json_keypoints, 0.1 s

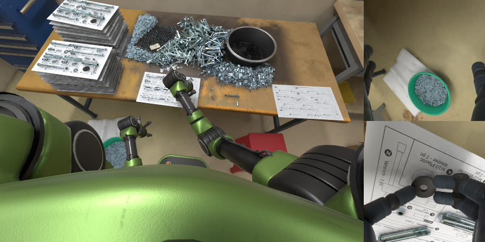R 539 36 769, 2 0 -100, -45 89 -1, 19, tips 0 -18 129, 12 18 131, -12 18 131. L 358 300 640, 48 14 -87, -62 -65 -44, 126, tips 0 75 145, 12 -74 147, -12 -74 147. Camera 88 8 1533, 36 4 -93, 11 -99 0
{"right": {"points": [536.9, 36.0, 889.0, 548.3, 19.0, 769.1, 530.7, 53.9, 768.9], "thumb": [0.0, -18.4, 129.0], "index": [11.5, 18.0, 130.6], "middle": [-11.5, 17.9, 130.5]}, "left": {"points": [300.3, 283.7, 744.1, 312.5, 252.9, 607.6, 403.2, 347.2, 672.6], "thumb": [0.0, 75.2, 145.4], "index": [11.5, -74.1, 146.5], "middle": [-11.5, -74.1, 146.5]}}

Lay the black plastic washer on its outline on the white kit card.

{"right": {"points": [538.2, 38.4, 874.3, 544.6, 27.1, 754.3, 533.6, 49.0, 754.2], "thumb": [0.0, -15.5, 127.7], "index": [11.5, 15.6, 129.6], "middle": [-11.5, 15.7, 129.6]}, "left": {"points": [300.2, 283.5, 744.1, 312.5, 252.8, 607.6, 403.1, 347.1, 672.7]}}
